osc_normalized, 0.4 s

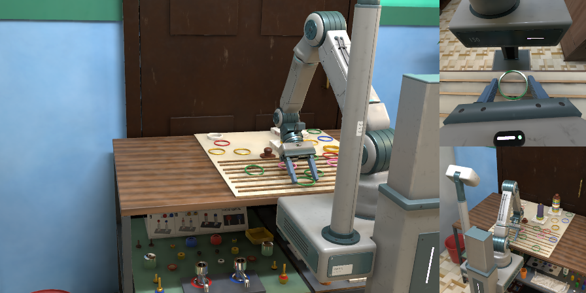R 325 69 36, -70 -7 -71, -10 99 0, 65. Base. Camera -997 682 599, 92 -23 -31, -23 -97 3

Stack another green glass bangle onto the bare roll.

[0.334, -0.085, 0.371, 0.001, -0.002, -0.344, -0.04, 0.000, 0.000, 0.000]
